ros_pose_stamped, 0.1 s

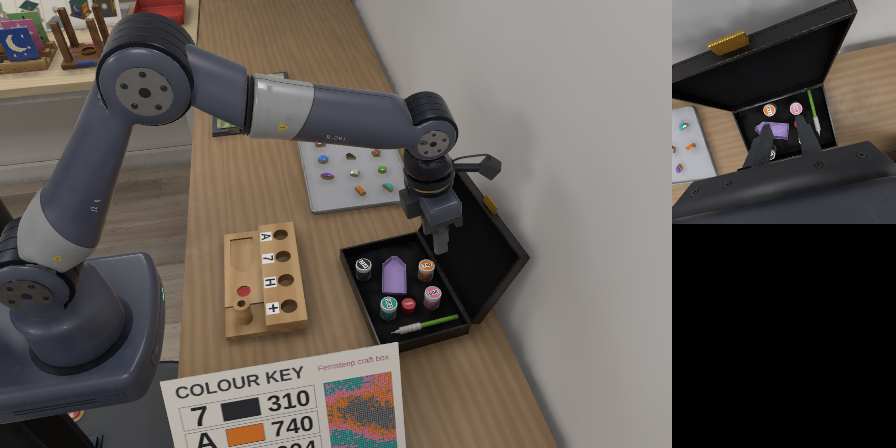R 653 -13 156, 18 3 -98, 10 -99 -1, 35. Base. Camera 411 -554 758, 11 70 -70, 98 -17 -2
pose: {position: {x: 0.6532, y: -0.0135, z: 0.1562}, orientation: {x: -0.995, y: -0.051, z: -0.091, w: 0.009}}
gripper: {position: 0.0347}
base: {forward: 0.0000, left: 0.0000, turn_left: 0.000}

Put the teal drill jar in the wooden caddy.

pose: {position: {x: 0.6150, y: -0.0283, z: 0.1212}, orientation: {x: -0.997, y: -0.051, z: -0.049, w: 0.005}}
base: {forward: 0.0000, left: 0.0001, turn_left: 0.000}
